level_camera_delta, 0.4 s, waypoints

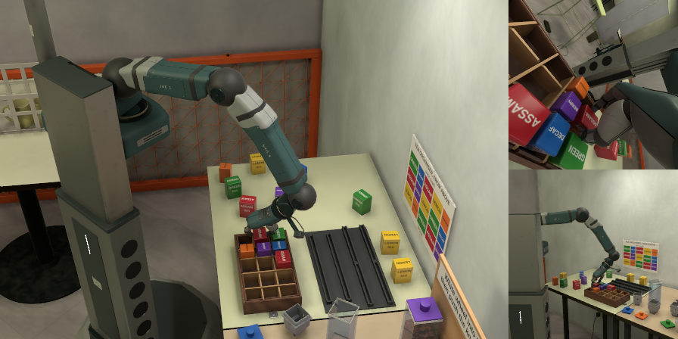R -3 1277 1375, 0 92 39, -100 -1 1, 23, tips 14 22 124, 15 75 126, 7 44 67. Base. Camera 1356, -1 60 80, 100 2 0

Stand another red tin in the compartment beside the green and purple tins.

R500500500500500500509t500491500i500502500m500500500 B500500500
